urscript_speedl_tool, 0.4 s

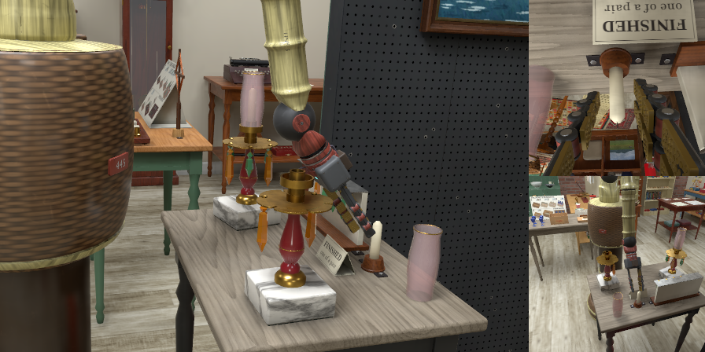R 227 420 1199, 57 80 18, -30 0 95, 40. Base. Camera 524, 1 26 96, 100 -6 0

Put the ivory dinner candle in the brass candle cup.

speedl(in_tool([-0.034, 0.002, 0.076, 0.00, -0.01, 0.01]), a=5)
rq_move(215)
set_base([0.000, 0.000, 0.000])
